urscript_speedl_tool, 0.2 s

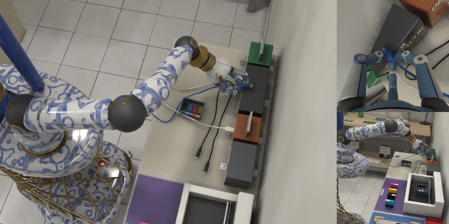R 199 1212 667, 73 67 -16, -66 74 12, 19, tips 0 -24 147, 12 8 144, -12 7 144. Base. Camera 1303, -3 90 43, 100 4 0

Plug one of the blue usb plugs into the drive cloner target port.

speedl(in_tool([0.000, 0.005, 0.006, 0.12, -0.01, 0.01]), a=5)
rq_move(219)
set_thumb([0.000, -0.033, 0.013])
set_index([0.007, 0.001, 0.016])
set_middle([-0.001, 0.001, 0.016])
set_base([0.000, 0.000, 0.00])
